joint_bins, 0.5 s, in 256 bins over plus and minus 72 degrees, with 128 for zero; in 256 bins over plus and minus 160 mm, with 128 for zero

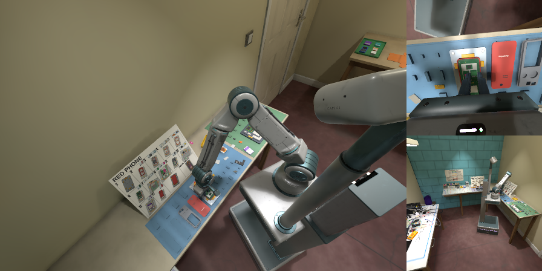R joints -36 41 37 122 -48 32 84, 231 383 37, 0 0 -100, -40 91 0, 15. Torso joints 531. Base. Camera -122 480 985, 58 -21 -79, -43 -90 -8

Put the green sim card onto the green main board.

127 129 127 128 127 127 129 30 128 128 128 128
